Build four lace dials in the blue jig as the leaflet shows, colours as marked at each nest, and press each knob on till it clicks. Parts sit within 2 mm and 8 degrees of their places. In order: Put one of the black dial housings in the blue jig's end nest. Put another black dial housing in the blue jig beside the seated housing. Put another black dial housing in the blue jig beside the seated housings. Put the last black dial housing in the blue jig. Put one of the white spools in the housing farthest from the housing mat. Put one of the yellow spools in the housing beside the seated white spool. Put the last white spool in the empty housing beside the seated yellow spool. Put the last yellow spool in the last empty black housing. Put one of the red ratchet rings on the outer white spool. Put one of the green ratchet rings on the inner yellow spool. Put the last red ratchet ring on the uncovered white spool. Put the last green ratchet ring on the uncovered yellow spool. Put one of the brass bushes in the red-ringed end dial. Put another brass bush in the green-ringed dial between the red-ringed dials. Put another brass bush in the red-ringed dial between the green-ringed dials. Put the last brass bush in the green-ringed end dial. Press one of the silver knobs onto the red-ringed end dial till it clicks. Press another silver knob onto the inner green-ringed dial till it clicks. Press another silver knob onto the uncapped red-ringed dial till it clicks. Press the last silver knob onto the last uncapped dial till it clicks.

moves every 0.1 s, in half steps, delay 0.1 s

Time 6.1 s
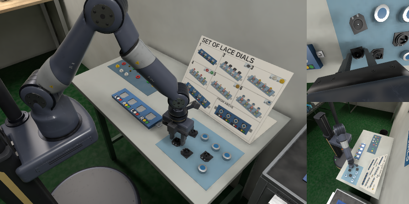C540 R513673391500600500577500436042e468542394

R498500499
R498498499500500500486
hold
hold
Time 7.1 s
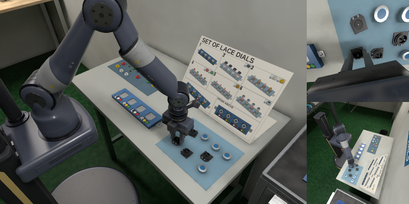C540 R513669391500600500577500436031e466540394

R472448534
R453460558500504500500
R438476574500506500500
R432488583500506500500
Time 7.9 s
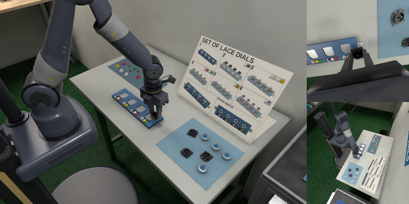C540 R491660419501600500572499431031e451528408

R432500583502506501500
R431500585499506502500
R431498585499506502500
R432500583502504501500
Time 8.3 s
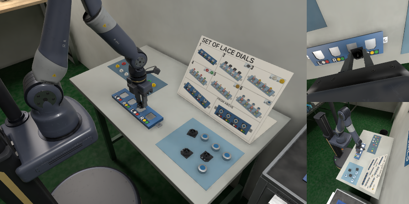C540 R476660437501600499569499428031e443526418

R432500583502504501500
R432502583502506501500
R433504583502506501500
R443512571502504501500
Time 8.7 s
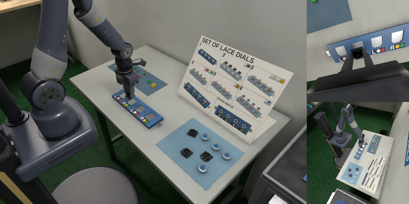C540 R461661455501600500566499425031e435525428

R455518556501504502500
R474520534
R488518515
R495510505
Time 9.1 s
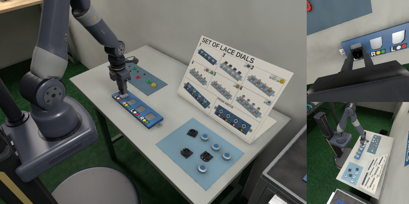C540 R453665466500600500564500424031e432529438

R500504500
hold
hold
hold
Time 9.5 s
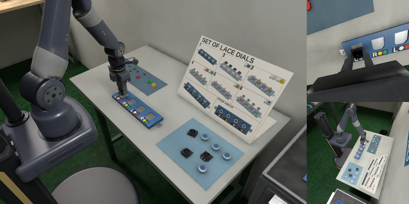C540 R453665466500600500565500424031e432529439

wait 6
R502500501
R503502503
R503508503
R502514501
R502516501
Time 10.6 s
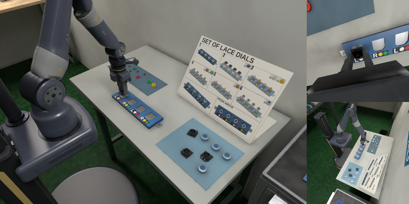C540 R453666467500600500565500424031e433530440

R502514501
R502510501
R501508498
R499506498
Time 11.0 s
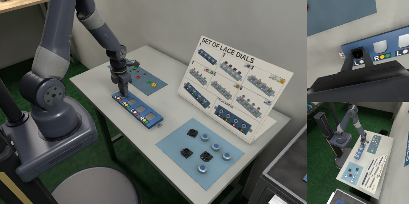C540 R454670467500600500565500424031e435532442

R499508498
hold
hold
R501502498
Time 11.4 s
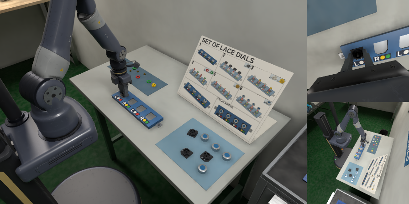C540 R454670467500600500565500424031e435533443

R501500498
hold
R502500499
hold
R501502498
R500504500501500498500
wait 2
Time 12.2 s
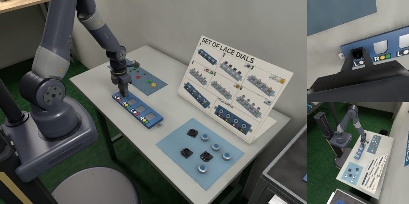C540 R454670467501600500565500424031e435533443

R499502498
R499500498
R498500499
hold
R499500502
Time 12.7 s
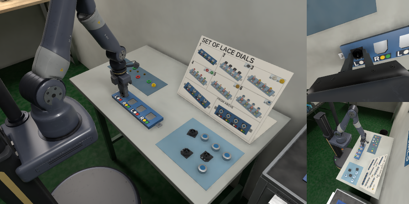C540 R454670467501600500565500424031e435533443

R501500502
R502500501
R502500499
hold
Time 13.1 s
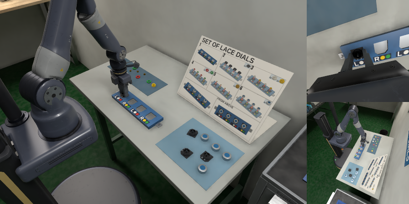C540 R454671467500600500565500424031e435533443

R500502500
hold
hold
hold
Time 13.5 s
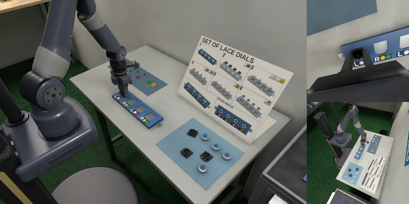C540 R454671467501600500565500424031e435533443

R501500498500500500511
hold
hold
hold
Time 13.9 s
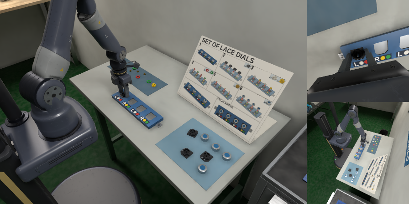C540 R454671467501600500565500424042e435533443

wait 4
R501500498
hold
hold
R501482498
R504462495500504500500
R520454479500520500500
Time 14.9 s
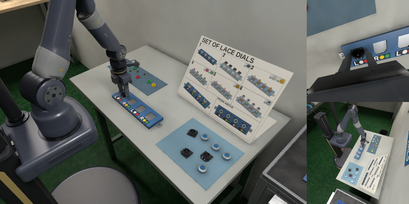C540 R454668467501600500564500424042e435532442

R542458462500538500500
R563472443500562500500
R579484432500582500500
R584494428500588500500
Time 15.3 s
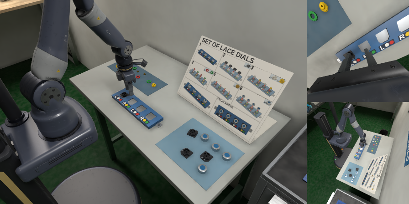C540 R465661458501600500533500405042e435527432

R584498428500588500500
R585500424500592500500
R585500426500590500500
R585500426498590499500
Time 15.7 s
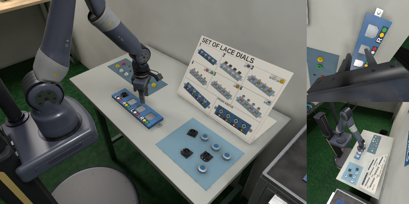C540 R483660442500600501466501406042e444528422

R587500424498592499500
R584500428500588500500
R585500426500590500500
R582498427498588499500
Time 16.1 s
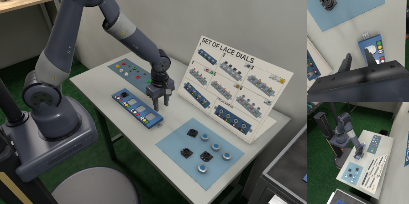C540 R502660426500600501414500449042e454531413

R584500428498588499500
R584502428498588499500
R579506431500586500500
R568516440500580500500
